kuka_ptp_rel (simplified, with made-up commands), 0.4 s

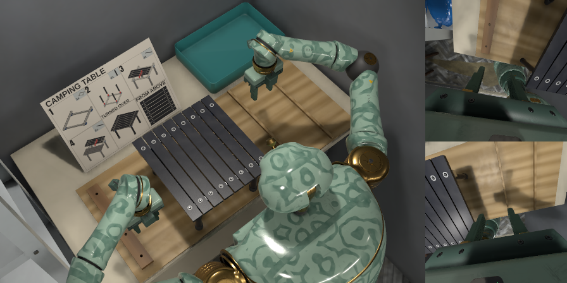R joints 103 49 -77 103 -132 135 7, 468 -248 293, 0 1 -100, -2 -100 -1, 50. L joints 129 66 -108 132 -108 109 28, 353 268 259, 0 -1 -100, -2 -100 1, 50. Torso joints 326. Base. Camera -177 406 1557, 41 -29 -86, -62 -78 -3

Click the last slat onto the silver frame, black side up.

R: PTP_REL {A1 0.22, A2 0.11, A3 -0.05, A4 -0.11, A5 0.03, A6 0.14, A7 -0.28}
L: PTP_REL {A1 0.03, A2 -0.02, A3 0.04, A4 0.08, A5 0.02, A6 0.02, A7 0.09}
